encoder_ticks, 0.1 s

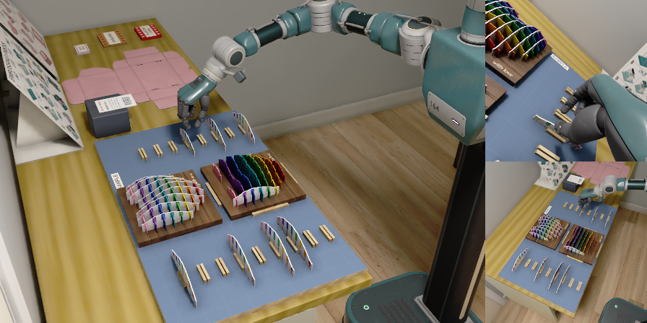R joints 73 76 -82 89 80 -38 9, 598 -405 104, 12 3 -99, 98 14 12, 4, tips 15 33 125, 16 61 125, 6 44 74, -10 40 66, -21 39 60. Torso joints 659. Camera 956 889 947, -29 -75 -59, -93 37 -1
2881,2910,1120,3064,2961,1612,2147,4,15,33,125,16,61,125,6,44,74,-10,40,66,-21,39,60,659

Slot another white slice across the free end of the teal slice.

2861,2901,1112,3038,2850,1627,2303,4,15,33,125,16,61,125,6,44,74,-10,40,65,-21,39,60,659
